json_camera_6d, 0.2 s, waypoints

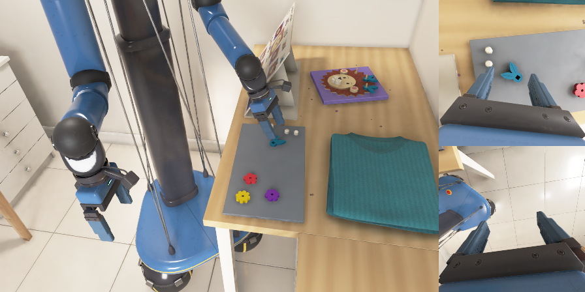R -228 157 776, 16 77 61, -18 63 -75, 94. L 181 -57 1135, 43 78 45, -46 62 -64, 69. Base. Camera 794, -8 -74 -67
{"right": {"position": [-0.228, 0.157, 0.776], "rotation": [0.972, -0.008, -0.235, -0.177, 0.634, -0.753], "gripper": 0.094}, "left": {"position": [0.181, -0.057, 1.135], "rotation": [0.778, -0.069, -0.625, -0.457, 0.620, -0.637], "gripper": 0.069}, "base": [0.000, 0.000, 0.000]}

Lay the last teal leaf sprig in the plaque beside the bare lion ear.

{"right": {"position": [-0.228, 0.157, 0.776], "rotation": [0.972, -0.008, -0.235, -0.177, 0.634, -0.753], "gripper": 0.094}, "left": {"position": [0.185, -0.042, 1.145], "rotation": [0.778, -0.069, -0.624, -0.457, 0.619, -0.639], "gripper": 0.069}, "base": [0.000, 0.000, 0.000]}
